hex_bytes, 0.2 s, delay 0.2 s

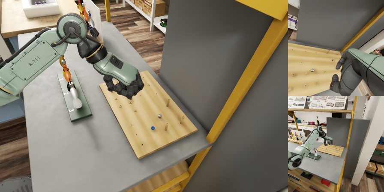R -43 448 446, 1 100 0, 99 -1 -17, 10, tips 22 36 129, 24 77 131, 8 52 90, -13 48 80. Base. Camera 570, 4 72 70, 100 -6 0

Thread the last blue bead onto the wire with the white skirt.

7799E19047EC7F49A2E9B800800800800800800800800800800800800800800800
